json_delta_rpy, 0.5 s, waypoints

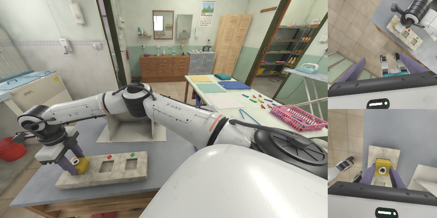R 571 -38 73, 0 0 -100, 70 -72 0, 50. L 426 112 391, 0 0 -100, 0 -100 0, 128. Base. Head -52 34. Camera 125 -69 535, 51 -65 -57, -78 -62 0

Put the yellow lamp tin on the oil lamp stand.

{"right": {"position": {"x": 0.0, "y": 0.0, "z": -10.8}, "grip": 0.31}, "left": {"position": {"x": -0.1, "y": -0.1, "z": 0.1}}, "head": {"pan": 0.1, "tilt": 0.0}}
